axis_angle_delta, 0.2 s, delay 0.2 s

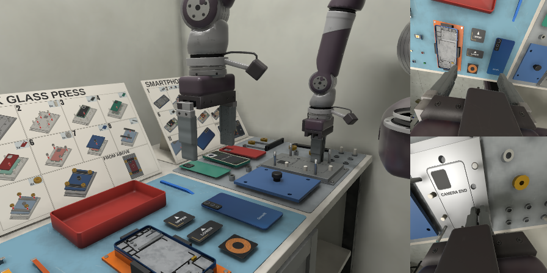R 349 -147 28, 1 0 -100, 1 -100 0, 9. L 371 308 175, 1 0 -100, 2 -100 0, 94. Base. Camera 38 686 322, 65 -72 -25, -75 -66 -4

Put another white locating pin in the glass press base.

right position: 0.0 -0.1 -0.1; rotation: -0.23 0.97 0.07 0.1; gripper: 2.5
left position: 0.0 0.0 0.0
base: 0.0 0.0 0.0
